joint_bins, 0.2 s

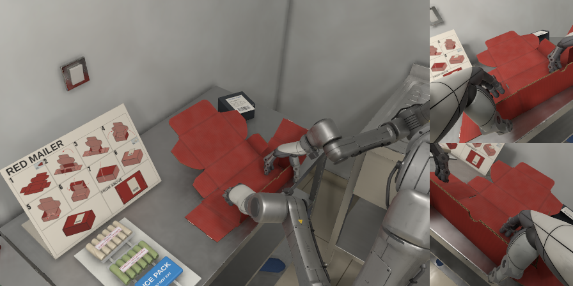R joints 17 32 -58 113 3 -66 64, 504 -76 20, -3 16 -99, 99 17 -1, 84, tips 10 1 134, 25 102 136, 7 100 134, -11 95 131. L joints -2 29 -34 121 8 -54 42, 502 147 57, 11 -32 -94, -98 15 -16, 59, tips 13 -14 134, 25 -88 136, 7 -89 135, -11 -90 131. Torso joints 901. Base. Camera 68 854 1001, 48 -60 -64, -78 -62 1

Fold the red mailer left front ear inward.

128 128 128 128 128 128 128 203 128 128 128 128 128 128 128 128 128 128 128 128 144 130 131 113 148 129 127 144 128 128 128 128 128 128 128 128 128 128 128 128 128 128 128 128
